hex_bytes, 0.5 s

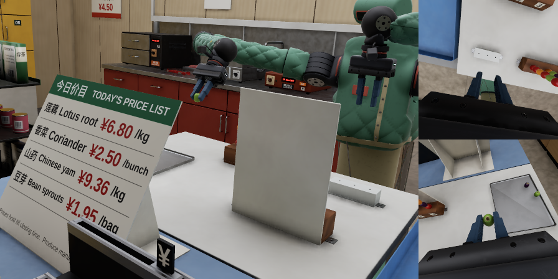R -27 238 1332, -42 70 -57, -81 0 59, 23. L 447 187 1101, 0 100 0, -78 0 63, 28. Base. Camera 476, 1 28 96, 100 -5 0

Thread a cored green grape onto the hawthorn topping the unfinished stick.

66054331682C8017D3D198047FD803800800800BF8800800800
